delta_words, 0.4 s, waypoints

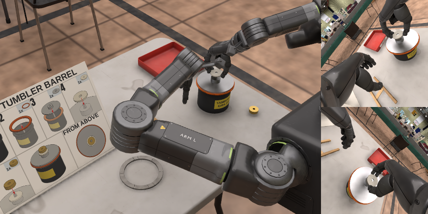R 200 915 1238, -3 100 1, -78 -3 63, 35, tips 15 21 124, 24 71 126, 6 71 125, -10 42 56, -22 42 50. L 76 914 1121, 0 100 2, 19 2 -98, 60, tips 15 -9 125, 21 -84 125, 4 -84 125, -13 -85 122, -27 -87 109. Base. Camera 1062, 0 66 75, 100 -1 0

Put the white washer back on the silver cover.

R left 1 down 3 near 1 close 15t501512497i499493498m500495499r500500501l500500500 L right 0 open 1i500500500m500500500r500500500l500500500 B500500500
